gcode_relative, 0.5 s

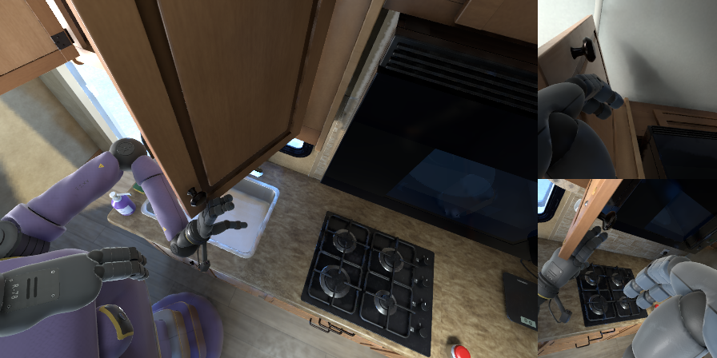R 283 46 785, 0 0 -100, 100 0 0, 83, tips 17 -11 104, 26 92 107, 7 92 107. L 509 131 637, 97 -13 22, 21 -13 -97, 83, tips 17 23 97, 26 -104 99, 7 -104 99. Camera 454 -79 1165, 26 44 -86, 92 -39 7

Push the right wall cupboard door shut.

T1 G91 G1 X-0.2 Y0.3 Z0.0
T2 G91 G1 X-39.0 Y103.9 Z1.4 A-0.3 B-0.9 C9.6 S82.6
